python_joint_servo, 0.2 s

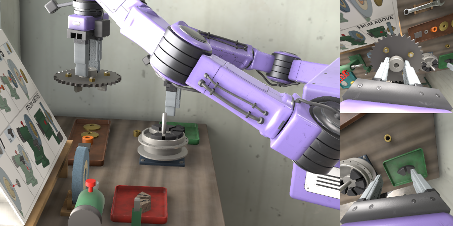R joints 82 37 112 81 -51 -132 -107, 581 -204 97, 1 2 -100, 29 -96 -2, 77. L joints 118 20 81 48 -17 -139 -96, 611 189 282, 0 0 -100, 3 -100 0, 38. Torso joints 611. Camera -103 1227 585, 42 -86 -30, -89 -45 6
right.servo_j([1.429, 0.651, 1.950, 1.417, -0.882, -2.301, -1.869])
right.gripper.move(0.077)
left.servo_j([2.067, 0.344, 1.412, 0.832, -0.303, -2.423, -1.680])
left.gripper.move(0.038)
torso.move(0.611)

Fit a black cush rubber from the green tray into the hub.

right.servo_j([1.357, 0.669, 2.002, 1.381, -0.947, -2.311, -2.132])
left.servo_j([2.072, 0.347, 1.412, 0.837, -0.297, -2.427, -1.674])
left.gripper.move(0.028)
torso.move(0.612)
